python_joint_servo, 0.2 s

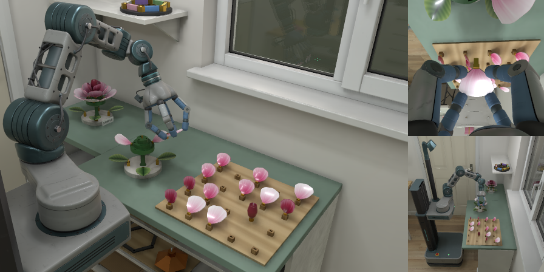R joints -75 61 30 97 51 50 20, 497 61 191, 0 -52 -85, 68 -63 38, 51, tips 0 -33 157, 34 0 157, 0 37 157, -36 0 158. Torso joints 578. Base. Camera -369 -664 771, 73 51 -47, 59 -81 4
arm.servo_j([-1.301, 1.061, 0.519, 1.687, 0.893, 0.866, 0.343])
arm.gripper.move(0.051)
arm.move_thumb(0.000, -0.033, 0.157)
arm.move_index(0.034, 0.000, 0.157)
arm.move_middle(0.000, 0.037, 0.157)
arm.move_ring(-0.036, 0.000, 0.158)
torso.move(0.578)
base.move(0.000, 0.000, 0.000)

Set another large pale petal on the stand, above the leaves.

arm.servo_j([-1.236, 0.927, 0.604, 1.561, 1.072, 1.061, 0.467])
arm.gripper.move(0.036)
arm.move_thumb(0.000, -0.027, 0.156)
arm.move_index(0.026, -0.001, 0.154)
arm.move_middle(0.001, 0.028, 0.155)
arm.move_ring(-0.028, -0.001, 0.155)
